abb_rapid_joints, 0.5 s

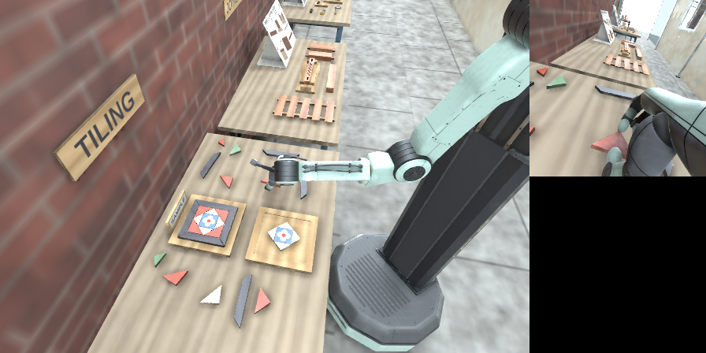R joints 27 15 77 -41 -94 122, 465 -368 57, 19 -28 -94, -82 -57 0, 18, tips 22 30 129, 23 80 131, 8 54 76, -13 51 68. Torso joints 779. Base. Camera 861 268 894, -34 -59 -74, -87 50 0
MoveAbsJ [26.9,14.9,77.2,-41.4,-94.3,122.5], vmax, fine, tool0;
g_MoveTo 17.9;
Set_thumb [22.4,30.2,129.5];
Set_index [23.1,80.3,130.8];
Set_middle [8.2,54.2,75.8];
Set_ring [-13.3,51.3,67.5];
Set_torso [779.5];
Set_base [0.0,0.0,0.0];

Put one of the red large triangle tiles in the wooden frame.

MoveAbsJ [17.1,3.1,92.0,-37.5,-77.2,98.0], vmax, fine, tool0;
g_MoveTo 2.5;
Set_thumb [22.5,38.7,126.3];
Set_index [24.9,70.9,126.9];
Set_middle [8.2,54.0,75.6];
Set_ring [-13.3,50.8,67.8];
